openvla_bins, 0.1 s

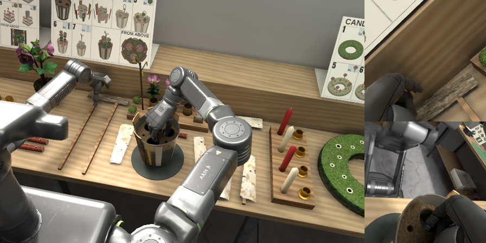R -74 56 1043, -6 68 73, -75 46 -48, 12, tips 15 27 124, 15 64 125, 7 44 65, -9 41 58, -21 40 52. L -340 -113 1278, -6 68 73, -26 70 -67, 72, tips 15 12 123, 15 -106 124, 6 -43 74, -10 -41 66, -21 -39 60. Base. Camera 1796, 6 -68 -73

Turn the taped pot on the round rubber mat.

128 129 128 128 130 131 0 128 128 128 127 129 129 128 129 127 127 129 127 128 128 128 128 128 128 128 128 128 190 128 128 128 128 128 128 128 128 128 128 128 128 128 128 128 128 128 128
